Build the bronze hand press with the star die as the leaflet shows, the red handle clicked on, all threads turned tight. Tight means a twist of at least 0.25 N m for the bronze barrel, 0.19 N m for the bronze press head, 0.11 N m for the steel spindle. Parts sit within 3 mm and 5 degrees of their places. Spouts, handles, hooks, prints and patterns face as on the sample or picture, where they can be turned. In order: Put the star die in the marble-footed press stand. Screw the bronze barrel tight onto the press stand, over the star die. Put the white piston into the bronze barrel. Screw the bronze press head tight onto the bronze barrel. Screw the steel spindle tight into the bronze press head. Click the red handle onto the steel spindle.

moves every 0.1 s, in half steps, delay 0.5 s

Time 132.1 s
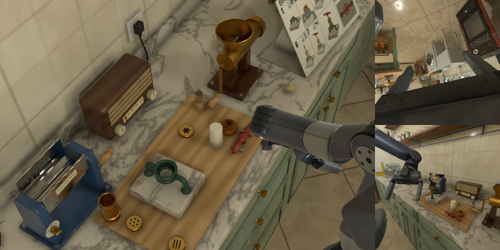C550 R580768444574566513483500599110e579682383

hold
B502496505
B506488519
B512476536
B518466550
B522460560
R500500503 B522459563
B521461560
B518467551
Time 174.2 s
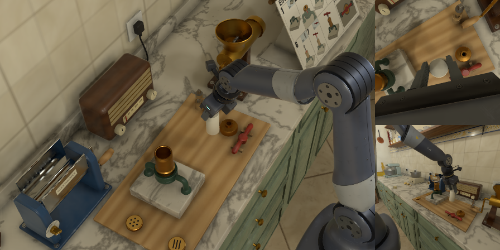C550 R503782494470591529567499574039e571687425

R434456421501482502500
R435468423500484500500
R445490438500488500500
R460510455501492502500
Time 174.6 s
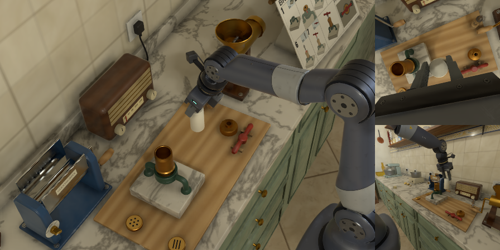C550 R491763481466591523556500583039e574685418

R476520473
R492518488500498500500
R502510499500498500500
R503502501
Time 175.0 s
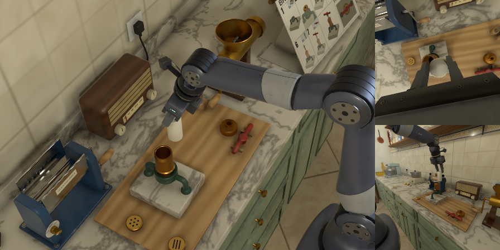C550 R477753464463591518544500590039e571685415

hold
hold
hold
hold
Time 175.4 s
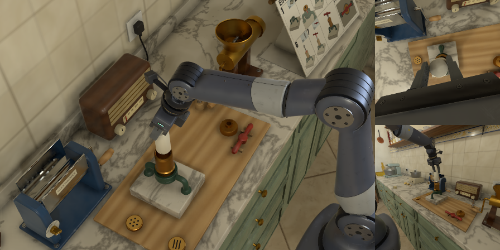C550 R471756457462591518541499591039e568686414

R504498502
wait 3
R498504501
R495510503
R495514503
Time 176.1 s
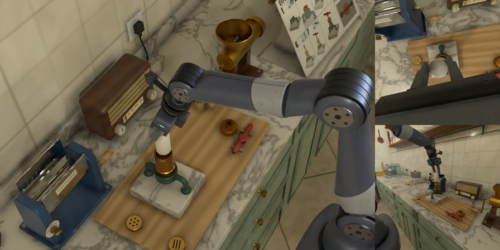C550 R471757457462591517540499592039e568686414

R499516503
R503520501
R503526501
R501540502
R501550502
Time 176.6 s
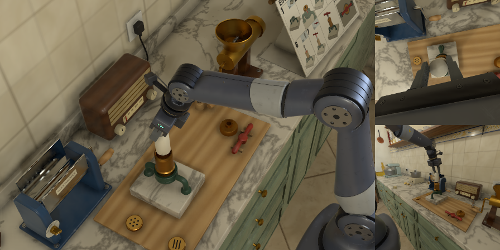C550 R470758458462591517540499592039e567686415

R503552501
R503546501
R501532502
R501518502
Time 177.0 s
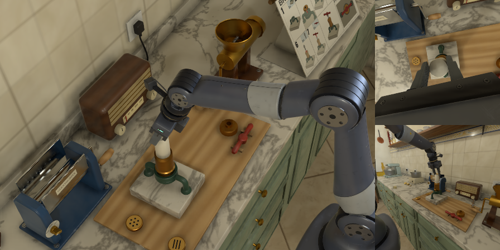C550 R470763458462591517540500592039e565687415

R501506502
hold
hold
R501500502500500500512
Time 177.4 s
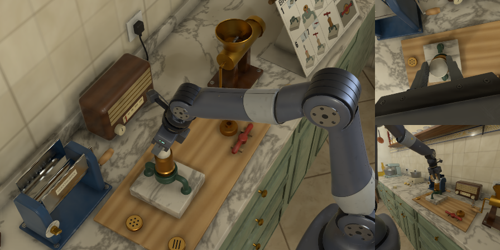C550 R470774458461591517540499592039e562688417

hold
hold
hold
hold
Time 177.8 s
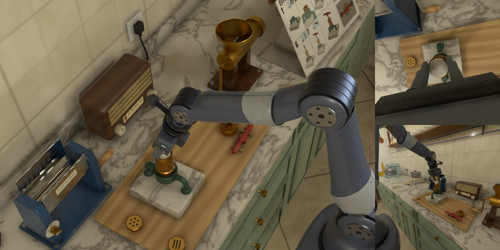C550 R469777458462591517540500592039e561688417

hold
R506484501
R510468508500498500527
R529460531503496501500
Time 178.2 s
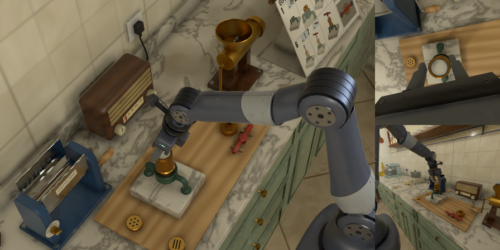C550 R469777458462591517540500592051e561688417

R548466557504496499500
R566484579507494495500
R578506592512494492500
R583524600515494490500
R584534598517492489500
R580546593511492485500
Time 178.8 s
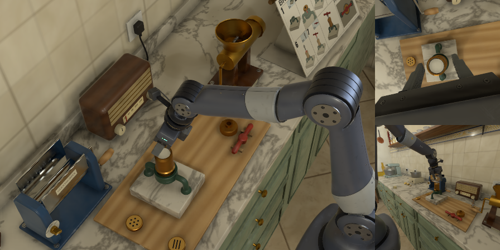C550 R474771463461590518538498592070e566687417

R580556588506492481500
R577568581492492474500
R573574571479490466500
R566584561472490466500
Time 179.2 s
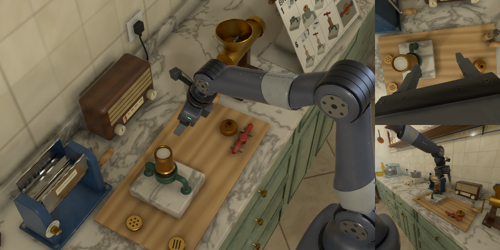C550 R488772480465591523534490593078e570686421

R556588549471492472500
R541584535479494480500
R526572521488494489500
R513548508
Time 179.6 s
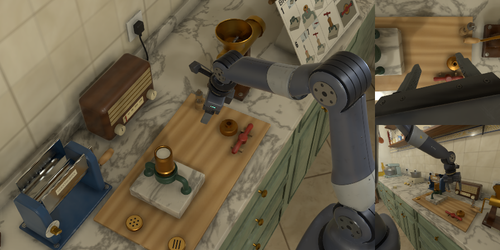C550 R507786501480596520524485596078e565692436

R504530502
R502514499
hold
R502498499500498500500
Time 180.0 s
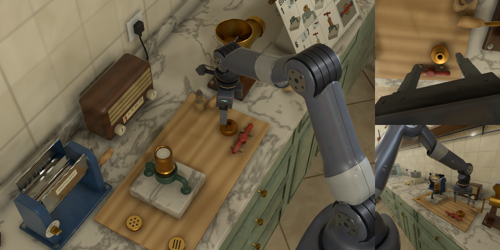C550 R518805511498600501517499599078e559704453

hold
hold
hold
hold
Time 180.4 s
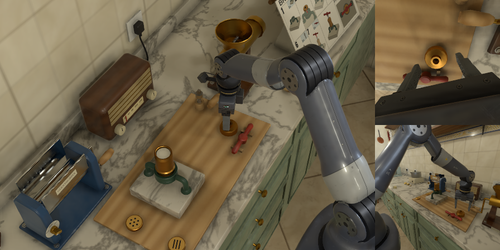C550 R519811512499600500516500599078e558706455

R501500497
hold
R501498497
hold
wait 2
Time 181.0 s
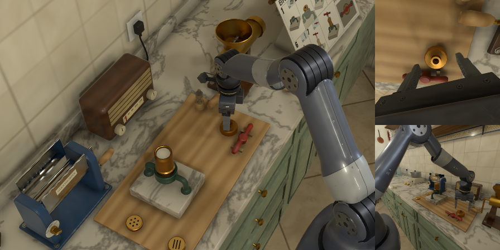C550 R519811512499600500515500599078e558706455

R504514495
R506528491
R505538494
R503542498
R500534500
R502520499
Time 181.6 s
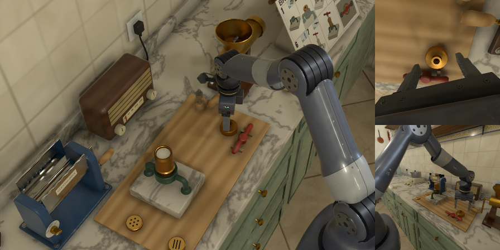C550 R519812511499600500515500599078e558706455

R502506499
R502502499
hold
R502498499500500500460
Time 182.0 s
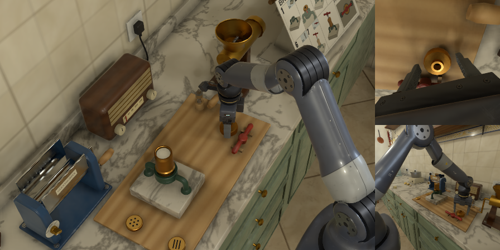C550 R519821511499600500515500599078e556709457

R502498499500500500460
R502498499500500500460
R502498499500500500460
R502498499500500500460
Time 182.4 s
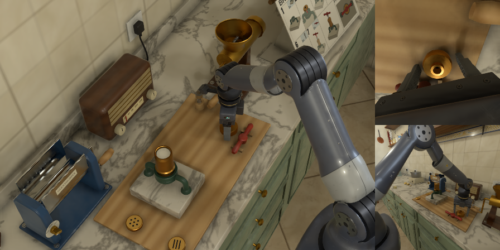C550 R519822511499600500515500599078e556710458

R502498499500500500490
R502498499500500500490
R502498499500500500490
hold
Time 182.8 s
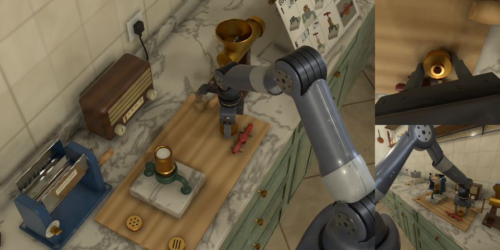C550 R519822511499600500515500599059e555710458

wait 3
R502486499500494500500
R499470498500484500500
R492444488500466500500
R483424478501448502500
R471416464501434502500
R463418453500424500500
R456424446500420500500
R453432445501418502500
